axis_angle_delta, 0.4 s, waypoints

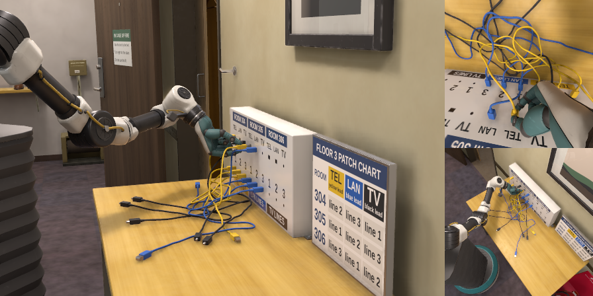R 565 -470 166, 18 -98 -11, 8 13 -99, 0, tips 15 37 123, 17 58 125, 7 45 63, -10 43 56, -22 42 51. Base. Camera -933 -1306 496, 84 50 -19, 51 -86 -2

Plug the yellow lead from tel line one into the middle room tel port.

position: -0.3 0.2 0.0; rotation: 0.61 -0.41 0.67 0.1; thumb: 0.2 2.5 -1.1; index: 0.5 -2.8 -1.4; middle: 0.0 0.0 0.0; ring: 0.0 0.0 0.0; little: 0.1 -0.1 0.1
base: 0.0 0.0 0.0
